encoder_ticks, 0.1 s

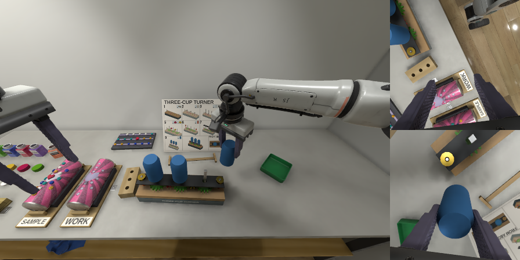R joints 103 13 -102 80 -87 88 -73, 529 -61 199, 15 -14 -98, 64 77 -1, 56. L joints 133 84 -96 129 -61 115 -47, 271 351 328, 0 0 -100, -99 14 0, 69. Torso joints 391. Base. Head 10 38. Camera 155 14 573, 78 13 -61, 17 -99 0
3221,2191,890,2963,1058,3044,1213,56,3565,3005,958,3513,1351,3360,1517,69,391,0,0,2048,2157,2479

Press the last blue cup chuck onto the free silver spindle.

3251,2166,921,2991,1091,3076,1254,46,3565,3005,958,3513,1351,3360,1516,69,391,0,0,2048,2155,2480
